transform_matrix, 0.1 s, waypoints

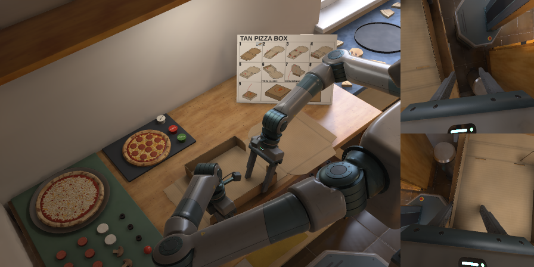R 455 162 21, -5 38 -92, 100 -2 -7, 79. L 355 379 46, -22 -8 -97, -98 4 22, 72. Base. Camera -257 834 1279, 59 -38 -71, -61 -79 -9
right matrix: 0.044 0.998 -0.052 0.455 0.924 -0.021 0.381 0.162 0.379 -0.065 -0.923 0.021; gripper: 0.079
left matrix: -0.022 -0.975 -0.221 0.355 -0.996 0.040 -0.077 0.379 0.084 0.219 -0.972 0.046; gripper: 0.072
base: 0.000 0.000 0.000

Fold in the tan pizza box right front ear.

right matrix: 0.052 0.996 -0.069 0.456 0.927 -0.023 0.376 0.163 0.373 -0.083 -0.924 0.012; gripper: 0.080
left matrix: -0.023 -0.978 -0.208 0.391 -0.996 0.040 -0.078 0.377 0.084 0.205 -0.975 0.036
base: 0.000 0.000 0.001
